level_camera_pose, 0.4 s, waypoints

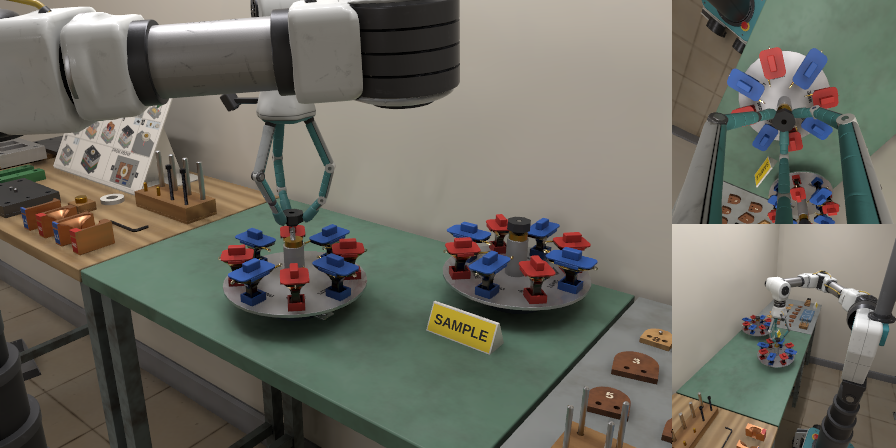R -76 342 923, 0 100 -1, 63 1 78, 29, tips 0 -20 199, 18 10 199, -19 11 199. Base. Camera 496, -1 36 93, 100 3 0
R481585481500600499563501578029t500500500i500500500m500500500 B500500500

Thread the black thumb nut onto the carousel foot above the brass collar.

R481588481500600499563501578014t500515495i483487493m517487493
